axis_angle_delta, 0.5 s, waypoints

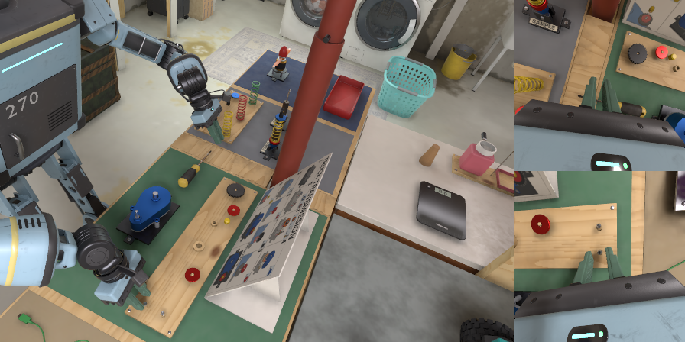R 575 -253 47, 41 8 -91, 17 -98 0, 24. L 491 285 116, 51 2 -86, 6 -100 1, 12. Base. Camera 841 -521 884, -17 68 -71, 91 39 16

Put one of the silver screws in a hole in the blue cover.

right position: -0.2 0.1 -1.9; rotation: -0.64 0.22 0.73 0.5; gripper: 0.0
left position: 0.0 0.0 0.0
base: 0.0 0.0 0.0
